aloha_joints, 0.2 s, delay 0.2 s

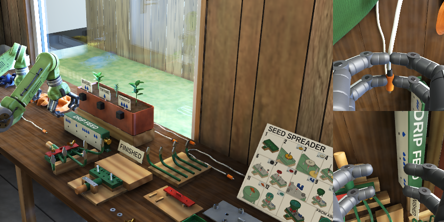R joints -11 -21 73 75 116 146 133, 505 -137 983, 27 -3 -96, 96 -6 27, 40, tips 18 -28 131, 18 28 131, -18 28 131, -18 -28 130. L joints -2 -22 76 65 123 146 -63, 492 181 940, 12 -2 -99, 99 -11 12, 0, tips 19 8 131, 18 -6 131, -18 -8 131, -18 13 129. Torso joints 714. Base. Camera -454 -1777 1798, 63 66 -40, 73 -68 2
[-0.030, -0.383, 1.328, 1.130, 2.142, 2.542, -1.096, 0.00, 0.019, 0.008, 0.131, 0.018, -0.006, 0.131, -0.018, -0.008, 0.131, -0.018, 0.013, 0.129, -0.186, -0.360, 1.278, 1.306, 2.033, 2.553, 2.327, 0.32, 0.018, -0.028, 0.131, 0.018, 0.028, 0.131, -0.018, 0.028, 0.131, -0.018, -0.028, 0.130, 0.714, 0.000, 0.000, 0.000]

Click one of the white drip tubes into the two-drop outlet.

[-0.003, -0.391, 1.306, 1.156, 2.140, 2.538, -1.123, 0.00, 0.018, -0.015, 0.110, 0.018, 0.026, 0.098, -0.018, 0.025, 0.099, -0.018, -0.018, 0.104, -0.380, -0.326, 1.324, 1.100, 1.988, 2.641, 2.408, 0.32, 0.018, -0.028, 0.131, 0.018, 0.029, 0.131, -0.018, 0.029, 0.131, -0.018, -0.029, 0.131, 0.719, 0.000, 0.000, 0.000]
